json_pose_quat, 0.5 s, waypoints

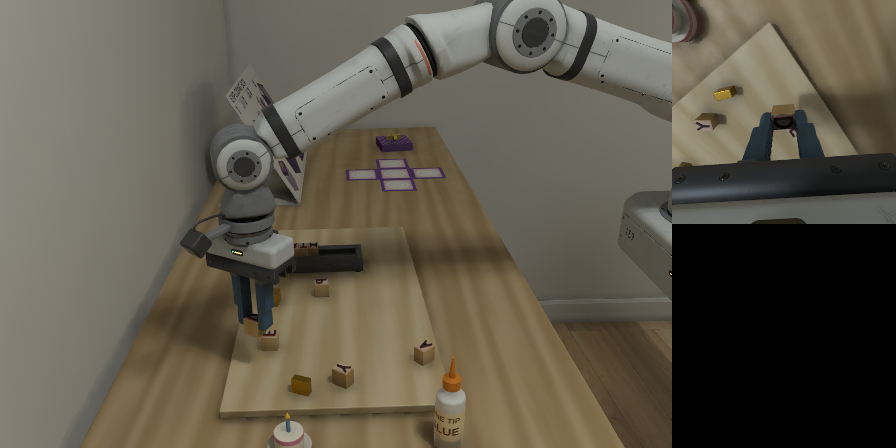R 765 171 97, 0 0 -100, 86 -50 0, 23. Base. Camera 644 884 543, 1 -92 -40, -100 0 -2
{"arm": {"position": [0.765, 0.171, 0.097], "rotation": [0.001, -0.867, -0.499, 0.000], "gripper": 0.023}, "base": [0.000, 0.000, 0.000]}

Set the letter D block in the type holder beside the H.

{"arm": {"position": [0.708, -0.017, 0.121], "rotation": [0.001, -0.978, -0.206, 0.002], "gripper": 0.013}}
